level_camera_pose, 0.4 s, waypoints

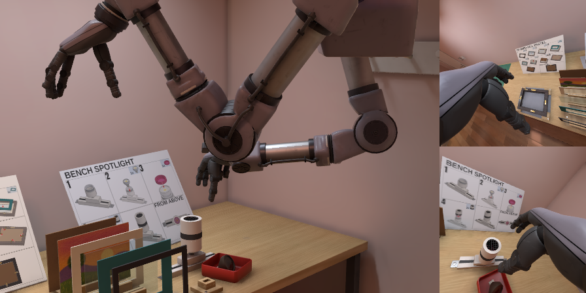R -37 398 1498, -24 96 12, -28 -19 94, 81, tips 15 -1 124, 25 95 125, 5 94 125, -11 40 65, -27 37 59. L -256 99 1099, 0 100 0, 99 0 -13, 96, tips 15 12 123, 26 -105 124, 5 -106 125, -16 -106 122, -40 -102 103. Base. Camera 632, 0 19 98, 100 1 0
R491599624476596512472481594081t500500500i500500500m500500500r500500500l500500500 L436525525500600500599500487096t500500500i500500500m500500500r500500500l500500500 B500500500

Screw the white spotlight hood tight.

R502596619463591519458465584080i500499500
